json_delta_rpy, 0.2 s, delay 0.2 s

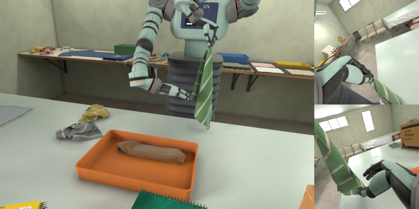R 451 -10 190, -72 52 -47, 59 81 0, 31, tips 13 17 104, 18 61 105, 3 61 105. L 373 80 397, 23 17 -96, 44 -89 -5, 0, tips 12 -37 105, 18 -39 104, 4 -39 105. Base. Camera 1283 77 470, -90 -22 -37, -25 97 3

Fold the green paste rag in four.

{"right": {"position": {"x": -0.6, "y": -0.2, "z": 0.1}, "rotation": {"roll": 0.0, "pitch": 0.1, "yaw": 0.4}, "grip": 0.40}}
